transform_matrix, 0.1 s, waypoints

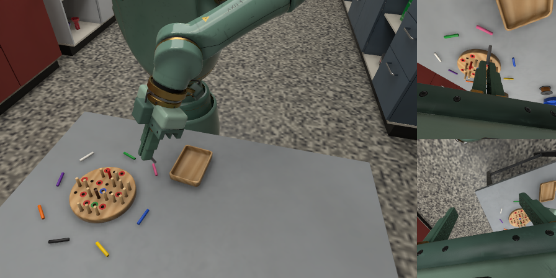R 412 3 302, 0 0 -100, 0 100 0, 110. L 620 207 85, 31 -24 -92, 60 80 -1, 4. Camera 946 444 497, -69 -23 -69, -34 94 3
right matrix: -1.000 -0.001 -0.002 0.412 -0.001 1.000 0.000 0.003 0.002 0.000 -1.000 0.302; gripper: 0.110
left matrix: -0.734 0.603 0.311 0.620 0.552 0.798 -0.243 0.207 -0.394 -0.007 -0.919 0.085; gripper: 0.004

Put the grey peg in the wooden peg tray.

right matrix: -1.000 -0.001 -0.001 0.412 -0.001 1.000 0.000 0.003 0.001 0.000 -1.000 0.302
left matrix: -0.775 0.602 0.192 0.599 0.583 0.798 -0.151 0.235 -0.244 -0.005 -0.970 0.080; gripper: 0.000
